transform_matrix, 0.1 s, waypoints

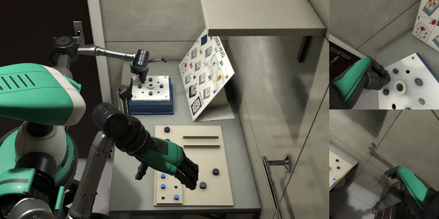R 438 -275 484, 0 0 -100, 100 0 0, 96, tips 15 -12 123, 21 106 124, 4 106 125, -13 107 122, -28 104 102. L 346 553 100, 0 3 -100, 19 -98 -3, 0, tips 15 -40 124, 24 -49 125, 6 -48 123, -10 -40 60, -21 -40 54. Base. Camera 427 -762 1154, 1 72 -69, 100 -1 1
right matrix: -0.001 1.000 -0.002 0.438 1.000 0.001 0.004 -0.275 0.004 -0.002 -1.000 0.484; gripper: 0.096; thumb: 0.015 -0.012 0.123; index: 0.021 0.106 0.124; middle: 0.004 0.106 0.125; ring: -0.013 0.107 0.122; little: -0.028 0.104 0.102
left matrix: 0.982 0.188 -0.004 0.346 0.188 -0.982 0.032 0.553 0.002 -0.032 -0.999 0.100; gripper: 0.000; thumb: 0.015 -0.040 0.124; index: 0.024 -0.049 0.125; middle: 0.006 -0.048 0.123; ring: -0.010 -0.040 0.060; little: -0.021 -0.040 0.054
base: 0.000 0.000 0.000

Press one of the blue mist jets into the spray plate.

right matrix: 0.000 1.000 -0.001 0.439 1.000 0.000 0.000 -0.272 0.000 -0.001 -1.000 0.485
left matrix: 0.982 0.186 -0.015 0.346 0.187 -0.982 0.030 0.553 -0.010 -0.033 -0.999 0.109; gripper: 0.029; thumb: 0.015 -0.024 0.124; index: 0.023 -0.069 0.125; middle: 0.006 -0.071 0.125; ring: -0.010 -0.040 0.065; little: -0.021 -0.039 0.059
